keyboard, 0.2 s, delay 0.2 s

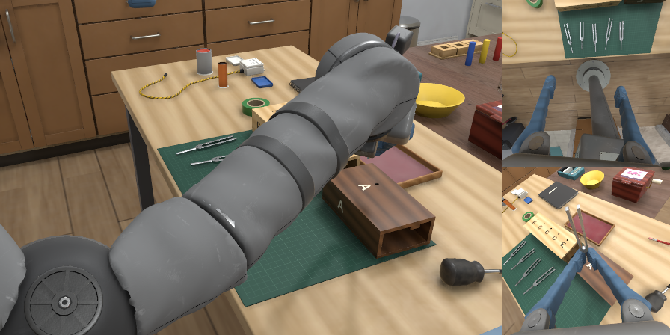R 169 344 644, 24 64 73, 94 4 -35, 3. L -159 151 760, 0 100 0, 17 0 -99, 124. Camera 1275, -1 51 86, 100 1 0

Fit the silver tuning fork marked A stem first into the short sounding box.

R> d1 f9 x3
